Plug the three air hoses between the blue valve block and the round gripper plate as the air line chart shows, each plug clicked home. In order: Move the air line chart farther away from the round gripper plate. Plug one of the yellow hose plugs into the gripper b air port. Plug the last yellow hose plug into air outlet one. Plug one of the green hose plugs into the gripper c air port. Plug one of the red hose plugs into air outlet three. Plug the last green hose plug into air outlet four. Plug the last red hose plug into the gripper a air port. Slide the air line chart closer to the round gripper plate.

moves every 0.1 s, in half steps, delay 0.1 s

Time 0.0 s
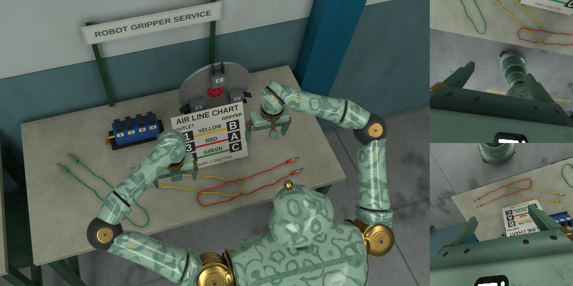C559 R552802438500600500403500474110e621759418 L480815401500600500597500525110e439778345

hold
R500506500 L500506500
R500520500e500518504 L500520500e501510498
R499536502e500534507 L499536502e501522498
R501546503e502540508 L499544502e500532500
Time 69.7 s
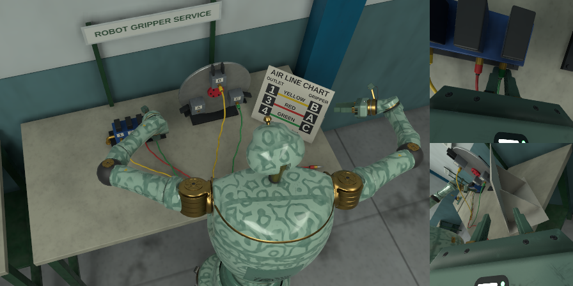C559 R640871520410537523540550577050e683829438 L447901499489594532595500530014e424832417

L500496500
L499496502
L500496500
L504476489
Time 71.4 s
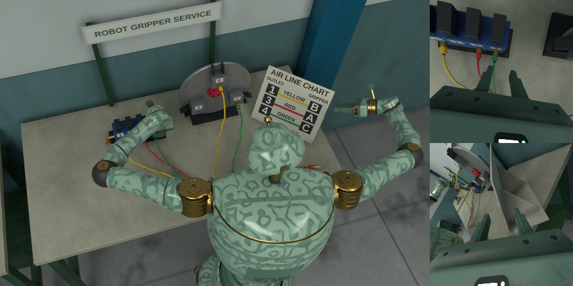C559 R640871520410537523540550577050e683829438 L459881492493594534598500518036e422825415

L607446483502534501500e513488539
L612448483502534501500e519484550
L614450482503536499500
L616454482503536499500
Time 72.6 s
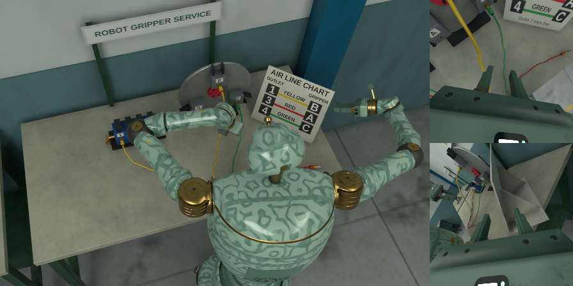C559 R640871520410537523540550577050e683829438 L535860481523591533582500443036e454821455

L617532479503536497500
L615540480501534496500e590552534
L612546481501532496500e587560525
L610552480504534495500
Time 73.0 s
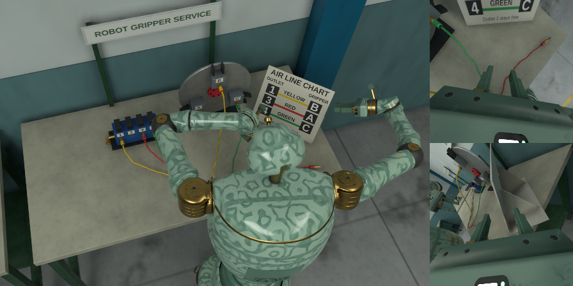C559 R640871520410537523540550577050e683829438 L561868477532591527564500424036e475830463

L610556480504536495500
L606558481502534494500
L603562482502534494500
L603566482502536494500
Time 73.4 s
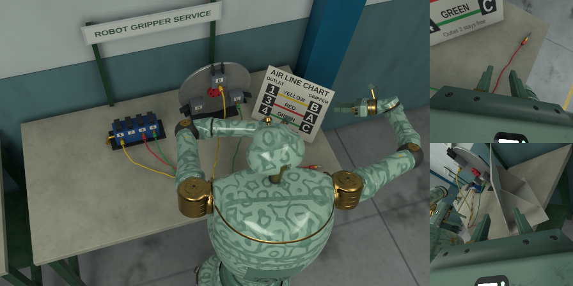C559 R640871520410537523540550577050e683829438 L584881472540590519543500409036e493842463

L599568482501534496500
L586568488503528497500
L569564492503520497500
L548554497501512496500
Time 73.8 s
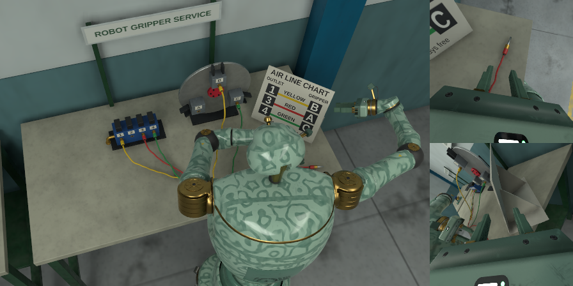C559 R640871520410537523540550577050e683829438 L605895469545589509520500402036e510851458

L529542503
L511524504
L501510503
hold
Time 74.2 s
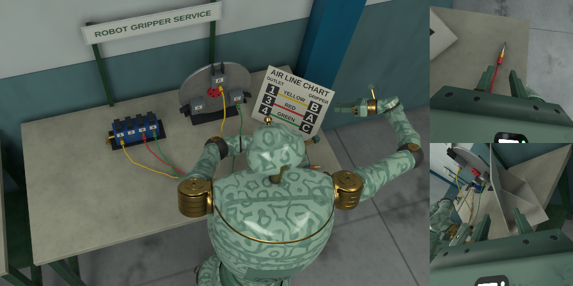C559 R640871520410537523540550577050e683829438 L610902469546588508516500401036e514854456

hold
hold
L509516504500508500500
L518530509500514500500
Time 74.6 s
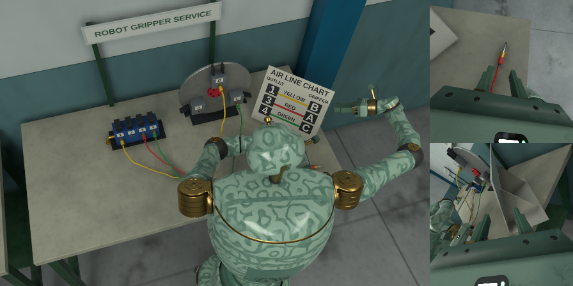C559 R640871520410537523540550577050e683829438 L611904469547588507514500401036e514855455

L520532510500514500500
L517528506501510498500
L514524503501506498500
L510520502502502501500
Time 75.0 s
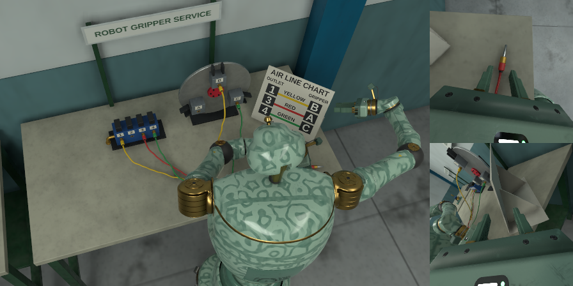C559 R640871520410537523540550577050e683829438 L615911471547588503506500400036e519857453

L510518502
L510516502
hold
hold
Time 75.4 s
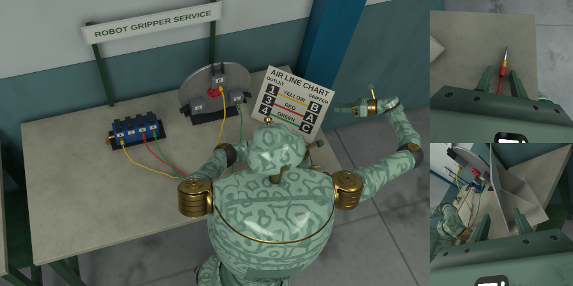C559 R640871520410537523540550577050e683829438 L617914471547588503506500400036e522857451

L501504498
L501504498500500500464
hold
hold
hold
